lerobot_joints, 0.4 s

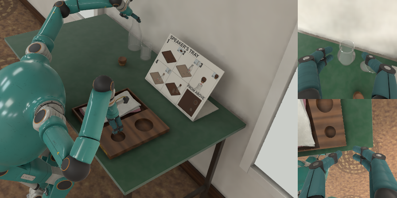R joints -17 99 101 128 -56 112 -46, 308 -351 218, 20 4 -98, 16 -99 -1, 26, tips 0 -22 146, 12 21 147, -12 21 147. L joints 141 89 -92 80 -108 73 -37, 702 489 228, 61 35 -71, 50 -87 0, 71, tips 0 45 146, 12 -44 147, -12 -44 147. Torso joints 275. Base. Camera -20 -1290 1208, 34 69 -64, 92 -38 9
{"right_j1.pos": -16.6, "right_j2.pos": 98.9, "right_j3.pos": 100.8, "right_j4.pos": 127.6, "right_j5.pos": -56.3, "right_j6.pos": 111.7, "right_j7.pos": -46.2, "right_grip.pos": 21, "right_thumb_x.pos": 0.0, "right_thumb_y.pos": -21.9, "right_thumb_z.pos": 145.8, "right_index_x.pos": 11.5, "right_index_y.pos": 21.2, "right_index_z.pos": 146.8, "right_middle_x.pos": -11.5, "right_middle_y.pos": 21.1, "right_middle_z.pos": 146.6, "left_j1.pos": 140.8, "left_j2.pos": 88.8, "left_j3.pos": -91.8, "left_j4.pos": 79.9, "left_j5.pos": -108.4, "left_j6.pos": 72.6, "left_j7.pos": -36.9, "left_grip.pos": 57, "left_thumb_x.pos": 0.0, "left_thumb_y.pos": 44.9, "left_thumb_z.pos": 145.8, "left_index_x.pos": 11.5, "left_index_y.pos": -43.8, "left_index_z.pos": 146.8, "left_middle_x.pos": -11.5, "left_middle_y.pos": -43.6, "left_middle_z.pos": 146.9, "t1.pos": 274.7, "forward.pos": 0.0, "left.pos": 0.0, "turn_left.pos": 0.0}

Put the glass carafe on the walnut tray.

{"right_j1.pos": -16.6, "right_j2.pos": 98.9, "right_j3.pos": 100.8, "right_j4.pos": 127.6, "right_j5.pos": -56.3, "right_j6.pos": 111.7, "right_j7.pos": -46.2, "right_grip.pos": 21, "right_thumb_x.pos": 0.0, "right_thumb_y.pos": -22.3, "right_thumb_z.pos": 145.8, "right_index_x.pos": 11.5, "right_index_y.pos": 21.8, "right_index_z.pos": 146.6, "right_middle_x.pos": -11.5, "right_middle_y.pos": 21.6, "right_middle_z.pos": 146.4, "left_j1.pos": 136.5, "left_j2.pos": 86.5, "left_j3.pos": -92.2, "left_j4.pos": 74.4, "left_j5.pos": -108.2, "left_j6.pos": 67.1, "left_j7.pos": -38.6, "left_grip.pos": 46, "left_thumb_x.pos": 0.0, "left_thumb_y.pos": 38.5, "left_thumb_z.pos": 145.3, "left_index_x.pos": 11.5, "left_index_y.pos": -38.1, "left_index_z.pos": 146.3, "left_middle_x.pos": -11.5, "left_middle_y.pos": -37.9, "left_middle_z.pos": 146.4, "t1.pos": 274.7, "forward.pos": -0.1, "left.pos": -0.1, "turn_left.pos": 0.0}
